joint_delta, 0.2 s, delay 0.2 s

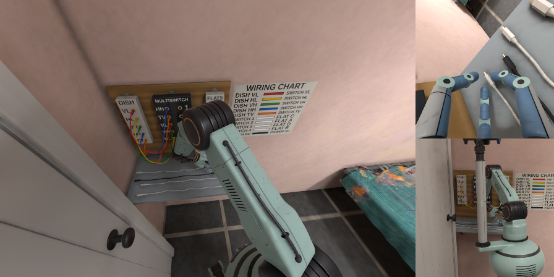R joints -12 45 98 126 -59 147, 480 -64 873, -3 -70 -72, 5 72 -70, 26, tips 0 -21 146, 18 11 147, -18 11 146. Torso joints 288. Base. Head -25 43. Camera 47 175 1544, 66 -31 -69, -42 -91 0

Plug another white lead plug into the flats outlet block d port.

R501514492498510506491t500504500i496497500m504498500 B500500500
